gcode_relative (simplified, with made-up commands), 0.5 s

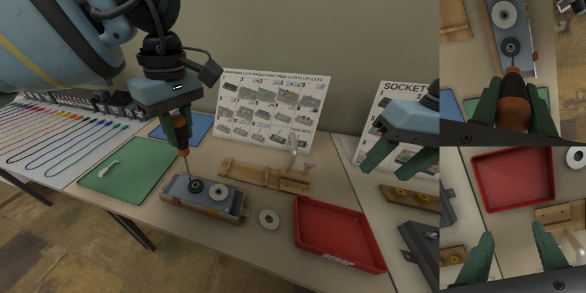R 387 -323 209, 0 0 -100, 35 94 0, 46. L 479 66 234, 0 -1 -100, -71 71 -1, 29. Base. Camera 223 -4 419, 76 -4 -65, -5 -100 0

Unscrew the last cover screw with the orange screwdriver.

T1 G91 G1 X0.0 Y0.0 Z0.0 A0.0 B0.0 C0.0 S47.0
T2 G91 G1 X18.1 Y22.5 Z-6.1 A0.7 B-0.3 C-52.1 S0.0
